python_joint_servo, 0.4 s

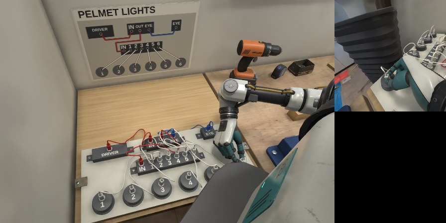R joints -22 56 115 110 -100 -42, 122 -274 69, -75 14 -64, 15 99 5, 2, tips 14 34 125, 16 57 126, 7 44 66, -10 42 59, -21 41 53. Torso joints 455. Base. Camera 112 157 677, 40 -54 -74, -78 -63 4
arm.servo_j([-0.379, 0.978, 2.015, 1.912, -1.741, -0.731])
arm.gripper.move(0.002)
arm.move_thumb(0.014, 0.034, 0.125)
arm.move_index(0.016, 0.057, 0.126)
arm.move_middle(0.007, 0.044, 0.066)
arm.move_ring(-0.010, 0.042, 0.059)
arm.move_little(-0.021, 0.041, 0.053)
torso.move(0.455)
base.move(0.000, 0.000, 0.000)

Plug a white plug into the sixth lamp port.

arm.servo_j([-0.374, 0.966, 2.007, 1.901, -1.751, -0.734])
arm.gripper.move(0.000)
arm.move_thumb(0.015, 0.040, 0.123)
arm.move_index(0.017, 0.052, 0.124)
arm.move_ring(-0.010, 0.042, 0.058)
